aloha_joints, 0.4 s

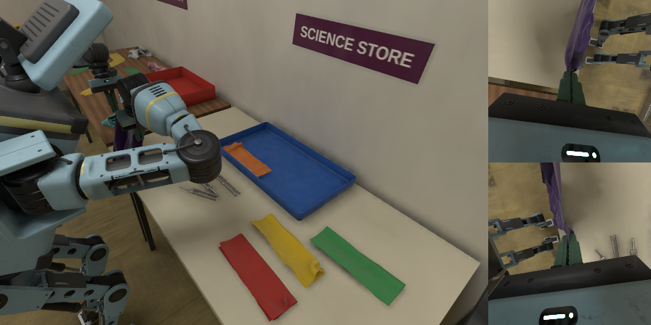R joints 122 32 -75 128 98 -82 10, 363 -33 209, 2 34 -94, 100 -6 0, 2. L joints 142 67 -97 130 115 -77 -32, 377 216 207, -3 -34 -94, -100 7 0, 2. Torso joints 367. Base. Camera 105 -842 714, 53 58 -62, 75 -66 2
[2.470, 1.171, -1.697, 2.270, 2.011, -1.347, -0.553, 0.01, 2.130, 0.566, -1.306, 2.237, 1.710, -1.427, 0.179, 0.02, 0.367, 0.000, 0.000, 0.000]

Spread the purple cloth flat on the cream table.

[2.374, 1.096, -1.738, 2.142, 1.929, -1.286, -0.630, 0.00, 2.050, 0.575, -1.357, 2.125, 1.625, -1.400, 0.036, 0.00, 0.368, 0.000, 0.000, 0.000]
